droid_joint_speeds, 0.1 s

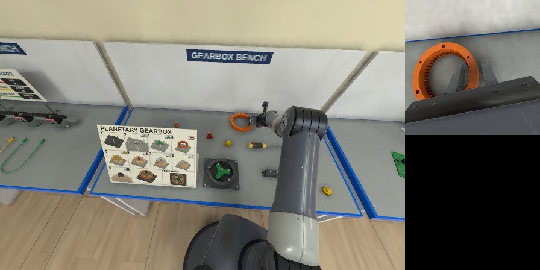R joints -15 73 55 54 20 110, 744 251 30, 52 43 -74, 63 -77 0, 34. Torso joints 534. Base. Camera 7 191 751, 53 30 -80, 49 -87 0

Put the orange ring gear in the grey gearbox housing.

[0.00, 0.00, 0.00, 0.00, 0.00, 0.00, 0.69, 0.000, 0.000, 0.000, 0.00]
